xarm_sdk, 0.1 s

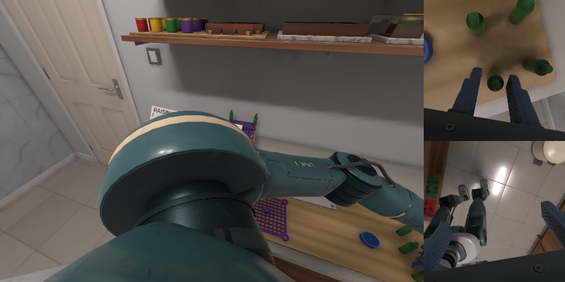R 284 -305 478, 0 0 -100, 0 -100 0, 110. L 631 73 53, 29 15 -94, 46 -89 0, 32. Base. Head 77 38. Camera 49 84 589, 18 77 -62, 97 -22 0
right.set_servo_cartesian([284.5, -304.5, 477.7, -180.0, 0.0, -0.1])
right.set_gripper_position(850)
left.set_servo_cartesian([630.5, 73.0, 53.0, 179.8, -19.2, 27.6])
left.set_gripper_position(245)
base.move(0.0, 0.0, 0.0)
head.move(77.1, 38.0)

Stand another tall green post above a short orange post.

right.set_servo_cartesian([284.3, -304.5, 477.8, -180.0, 0.0, -0.1])
left.set_servo_cartesian([630.8, 73.4, 39.5, 179.7, -19.4, 27.6])
head.move(77.0, 38.0)
